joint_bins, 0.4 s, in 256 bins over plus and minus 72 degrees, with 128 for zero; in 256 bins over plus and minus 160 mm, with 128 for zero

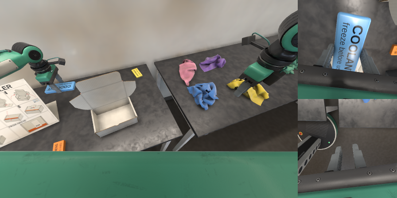R joints 85 75 -64 133 104 -107 30, 388 -334 1173, -2 -1 -100, 50 -87 0, 24. L joints 82 74 -88 97 87 -84 -56, 550 500 1011, 0 0 -100, -98 -18 0, 58. Torso joints 717. Base. Head 0 55. Camera 127 1 1497, 57 0 -82, 0 -100 0

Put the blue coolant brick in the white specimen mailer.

128 128 128 128 128 128 128 56 128 128 128 128 128 128 128 125 128 126 99 151 128 128
